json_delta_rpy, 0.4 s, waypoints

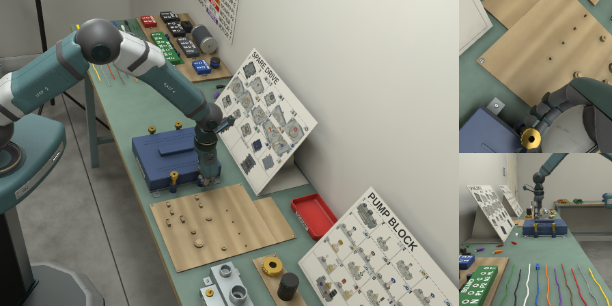R 498 330 63, -38 47 -80, 51 -62 -60, 29, tips 16 25 125, 24 69 125, 6 69 125. Base. Camera 782 -706 1109, -15 73 -67, 94 31 12

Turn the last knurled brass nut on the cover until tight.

{"arm": {"position": {"x": 4.9, "y": -3.2, "z": 12.9}, "rotation": {"roll": 0.0, "pitch": 0.0, "yaw": -0.5}, "grip": 0.29, "thumb": {"thumb_x": -0.3, "thumb_y": 0.0, "thumb_z": -0.2}, "index": {"index_x": -0.1, "index_y": -0.1, "index_z": 0.0}, "middle": {"middle_x": -0.2, "middle_y": 0.6, "middle_z": -0.4}}}
